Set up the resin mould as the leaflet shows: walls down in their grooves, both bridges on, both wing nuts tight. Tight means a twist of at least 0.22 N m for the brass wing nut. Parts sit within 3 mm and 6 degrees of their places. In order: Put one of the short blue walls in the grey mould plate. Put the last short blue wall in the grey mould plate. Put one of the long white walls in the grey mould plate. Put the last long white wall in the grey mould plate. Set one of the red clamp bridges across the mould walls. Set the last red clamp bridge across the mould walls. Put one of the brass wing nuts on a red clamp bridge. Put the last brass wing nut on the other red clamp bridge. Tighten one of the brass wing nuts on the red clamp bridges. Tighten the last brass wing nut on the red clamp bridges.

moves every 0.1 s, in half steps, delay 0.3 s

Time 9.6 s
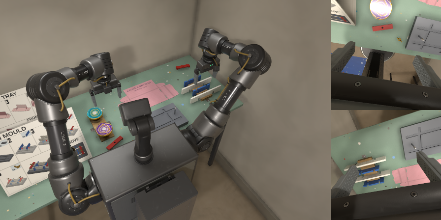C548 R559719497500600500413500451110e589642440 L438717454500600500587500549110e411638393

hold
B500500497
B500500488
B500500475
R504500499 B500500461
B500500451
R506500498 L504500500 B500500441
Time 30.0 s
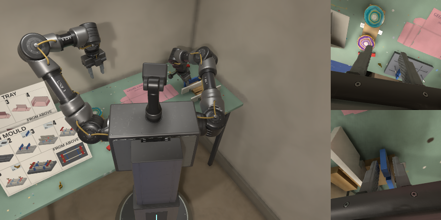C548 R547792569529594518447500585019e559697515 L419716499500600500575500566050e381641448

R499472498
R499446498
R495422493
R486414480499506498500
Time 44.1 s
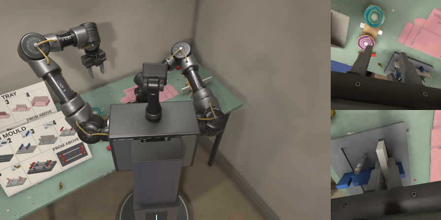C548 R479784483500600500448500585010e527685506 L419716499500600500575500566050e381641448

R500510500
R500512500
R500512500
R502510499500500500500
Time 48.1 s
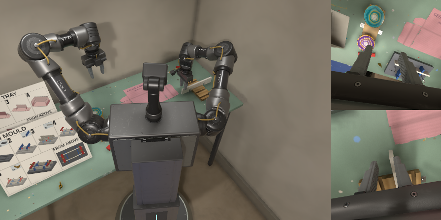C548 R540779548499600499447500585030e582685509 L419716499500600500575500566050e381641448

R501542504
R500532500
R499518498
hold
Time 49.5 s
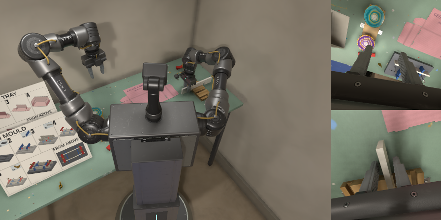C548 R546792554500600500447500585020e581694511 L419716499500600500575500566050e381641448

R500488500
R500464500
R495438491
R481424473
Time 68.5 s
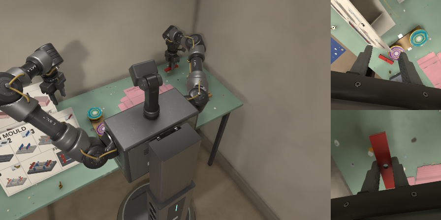C548 R519784597500600499559499419023e549700548 L384716449500600499532500595050e375641390

L501498497 B431497546
B433497546
B439497542
B445498537
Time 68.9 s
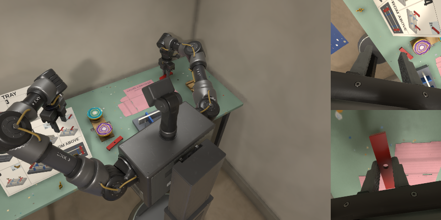C548 R510784575500600500569499428023e547700531 L396716410500600500519500598050e395641351

B453498531
B463499524
B473499517
R501502504500500500500 L497502508 B485500509
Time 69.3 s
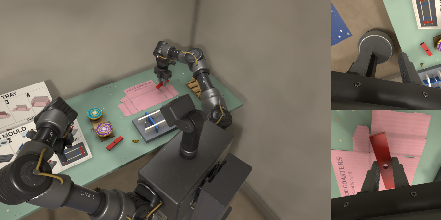C548 R505783555500600500577500437023e546700515 L412716377500600500507500600050e419641317

B494500502
B500500488
B501500471
R505502502 B500500454
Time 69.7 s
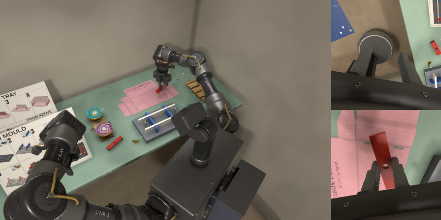C548 R504783547500600500580500440023e547700508 L419716366500600500502500600050e431641304

L505498502 B500500441
R509500501 L507496502 B500500433
L503498503 B500500431
B500500434
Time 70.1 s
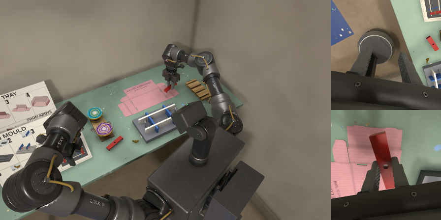C548 R523784551501600500574499433023e559700507 L420716379501600500512500599050e427641313

B500500444
L499500496 B500500456
B500500474
R496496500 L498500494
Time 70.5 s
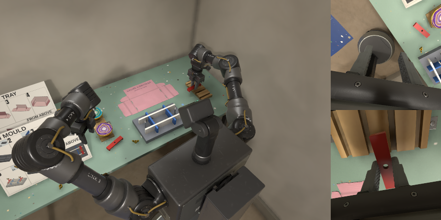C548 R562784552500600500560500420023e589700502 L427716403500600499531501595050e422641336

R491498499
R493498498
hold
hold
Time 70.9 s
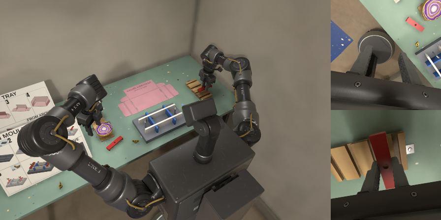C548 R575784550500600500554500416023e602700497 L431716410500600499537501593050e420641347

hold
hold
hold
L499524509499488496493
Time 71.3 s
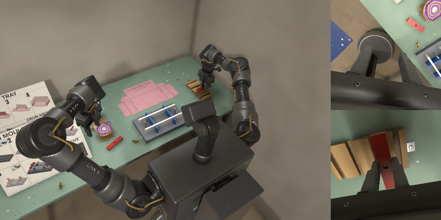C548 R574784550500600500554500416023e601700497 L431716410500600500537500593050e420641347

L503552520496472491500
L505586535496456484500
L504604545497446482500
L506620549498438479500
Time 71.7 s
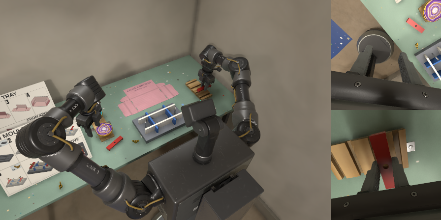C548 R574784550500600500554500416023e601700498 L431719411502600499532500595044e420641347

L507622551502434478500e440590538
L507622553506434476500e442596528
L505622554509434477500
L504622556509434479500
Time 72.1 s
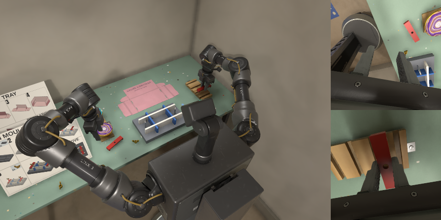C548 R574784550500600500554500416023e601700497 L432740420515599500495501600043e409655358

L502622557512434480500
L504612554513438482500
L501600547514444486500e475584507
L501576536513458489500
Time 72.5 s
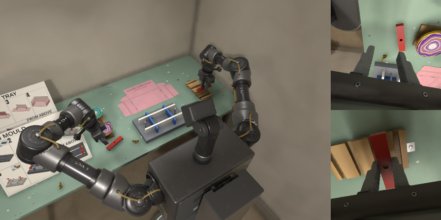C548 R574784550500600500554500416023e601700497 L433764431526596513452501588043e399674363

L500548523510472494500
L501524513506486498500
L500508504
hold
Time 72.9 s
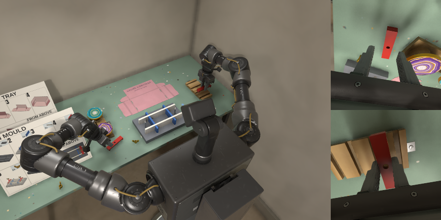C548 R574784550500600500554500416023e601700497 L433782439528591530426501567043e393691366

hold
L503514507
L506530515
L509538518
L510534515
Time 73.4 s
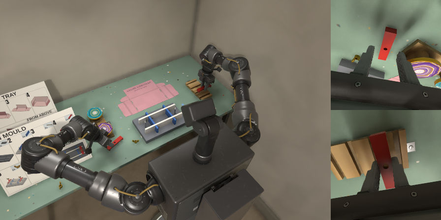C548 R574784550500600500554500416023e601700497 L433784440527591532423500564043e393694366

L509530512
L510528509
L507526508
L507522508
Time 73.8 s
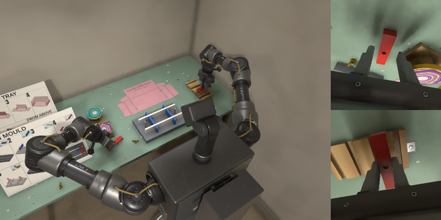C548 R574784550500600500554500416023e601700497 L435791443527591532423500564043e394698370

L504514505
L503506501
hold
hold
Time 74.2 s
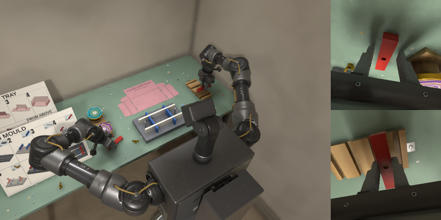C548 R574784550500600500554500416023e601700497 L436796445527591532423500564043e394702373

hold
L500500500500500500460
L500500500500500500460
L500500500500500500460
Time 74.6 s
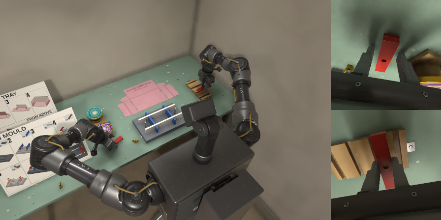C548 R574784550500600500554500416023e601700497 L437797445527591532423500564043e395703374

hold
R497498497500498500500 L499496498
R482494481500484500500 L499478496
R461486459500466500500 L498456494502498499500
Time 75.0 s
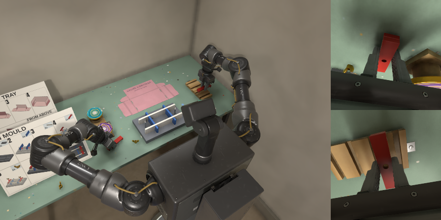C548 R574784550500600500554500416023e601700497 L437797445527591532423500564023e395703374

R438478434500444500500 L508440499502488499500
R420472415500428500500 L526432507500474500500e510454505
R409470406500420500500 L551428521498454501500e525444531
R408472405498416501500 L571424535500440500500e547436561
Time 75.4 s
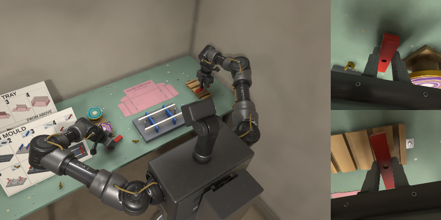C548 R570783547500600500563500422023e602698497 L436793445527591533423500563023e394700372

R405472403498414501500e461458493 L585426544500432500500e569430585
R405470403498416501500e449446490 L589432549500430500500e593426604
R406470401498416501500e438448489 L593444552500430500500e618432613
R407470403498416501500e434458489 L595454553500428500500e638438614
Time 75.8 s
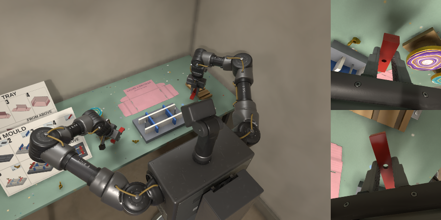C548 R553778529501600501593500464023e601692496 L445779448517591539408500540023e399690377

R415478413500422500500e436470488 L598474555500428500500e654458610
R427486425500432500500e438478489 L597492557500430500500e659480602
R454508451498456501500e457496495 L586512551500438500500e644504586
R476524477 L568524538500450500500
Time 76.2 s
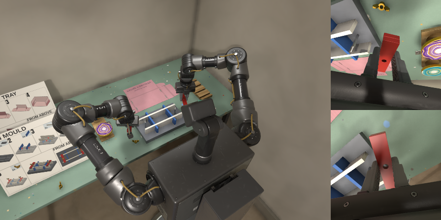C548 R535772510500600501597500522023e590682494 L463767459497591542400500492023e420677399

R493524494 L540532521500472500500
L516530509
L501518502502498499500
hold
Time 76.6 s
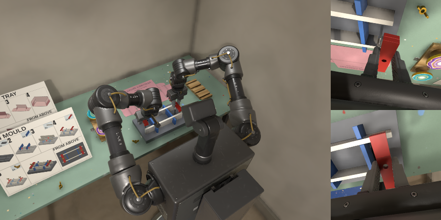C548 R524772499500600500585500553023e581680493 L480768469480591536412500452023e449676416

L499500498
hold
hold
hold
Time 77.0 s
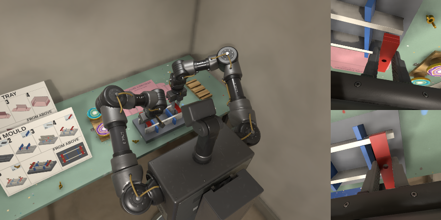C548 R524774499500600500585500552023e581681493 L482773470478591536415500447023e452679419

hold
R499500498 L498502501
R502504499 L499504503
R502508499 L501508502
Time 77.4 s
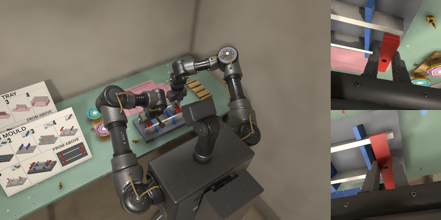C548 R524774499500600500585500552023e581681493 L482773470478591536415500448023e452679419

R502510499 L500508500
R499510498 L500510500
R499510498 L500510500
R499512498 L500512500
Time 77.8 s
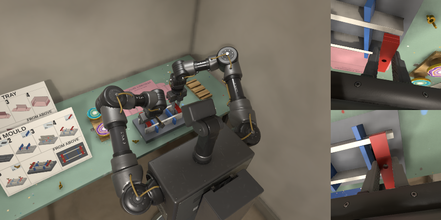C548 R524774499500600500585500552023e581682493 L482773470478591536415500448023e452680419

R500512500 L500512500
R500510500 L500512500
R500510500 L500510500
R500510500 L499510498
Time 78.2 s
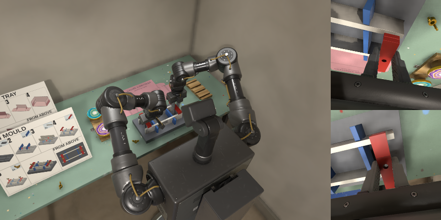C548 R524777499500600500585500552023e581683494 L482776470478591536415500448023e452682420

R500512500 L499510498
R500510500 L500512500
R500512500 L500512500
R500510500 L500510500
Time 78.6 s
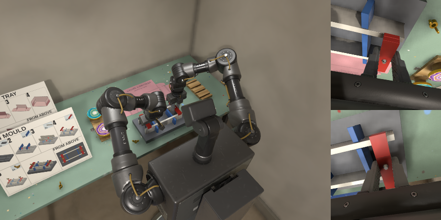C548 R524779499500600500585500552023e580685494 L482778470478591536415500448023e452683420

R500510500 L500510500
hold
hold
R500500500 L500500500
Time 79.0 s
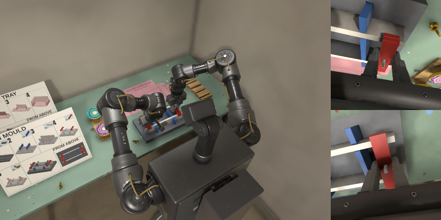C548 R524781499500600500585500552023e580686495 L482780470478591536415500448023e452685421

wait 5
R500500500500500500517 L500500500500500500517
hold
hold
hold
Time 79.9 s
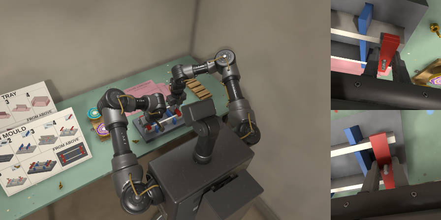C548 R524782499500600500585500552023e580687495 L482781470478591536415500448023e452686421

R499490498 L501490497
R501468497 L503470492
R499448496500502500494 L505452485500502500494
R494436490500504500500 L509448469499504498500
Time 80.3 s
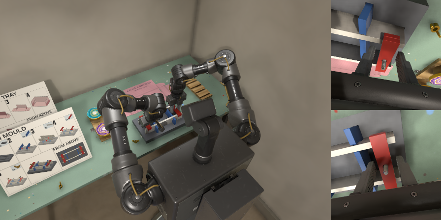C548 R524782499500600500585500552040e580687495 L482781471478591536415500448040e452686421

R482436475502512499500 L509462445500506496500
R462438450500528500500 L507494416501510491500
R441452429500542500500 L504522393502516489500
R421480417499552498500e419472473 L497536381501518487500e443512479
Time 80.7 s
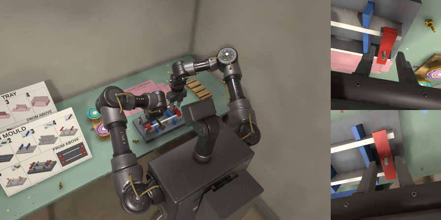C548 R524774498500600500586500551034e581682493 L483773468479591536414500449036e451680419

R407504413499556498500e398482468 L483538376497520486500e434516472
R403522415500556500500e391500467 L457536382488520490500
R400530416500556500500 L430534390477520496500
R400534416500554500500 L410530404472520500500
